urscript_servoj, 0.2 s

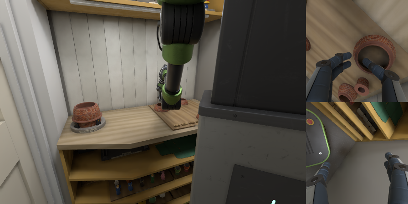R joints -25 -26 122 11 -105 27, 310 -108 738, 45 8 -89, 89 -4 45, 126, tips 0 -75 146, 12 74 147, -12 74 147. L joints 21 29 87 -21 -101 -129, 586 419 894, -5 -27 -96, 19 94 -28, 26, tips 0 22 145, 12 -21 147, -12 -21 146. Torso joints 585. Base. Camera -397 110 1239, 87 37 -32, 39 -92 0
servoj([-0.4427, -0.4584, 2.1225, 0.1880, -1.8324, 0.4629]) # right
rq_move(0) # right
set_thumb([0.000, -0.075, 0.146]) # right
set_index([0.012, 0.074, 0.147]) # right
set_middle([-0.012, 0.074, 0.147]) # right
servoj([0.3630, 0.4982, 1.5199, -0.3591, -1.7700, -2.2476]) # left
rq_move(203) # left
set_thumb([0.000, 0.022, 0.145]) # left
set_index([0.012, -0.021, 0.147]) # left
set_middle([-0.012, -0.021, 0.146]) # left
set_torso([0.585])
set_base([0.000, 0.000, 0.0000])

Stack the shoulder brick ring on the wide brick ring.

servoj([0.3473, 0.4651, 1.5013, -0.3598, -1.7264, -2.2156]) # left
rq_move(202) # left
set_middle([-0.012, -0.020, 0.146]) # left
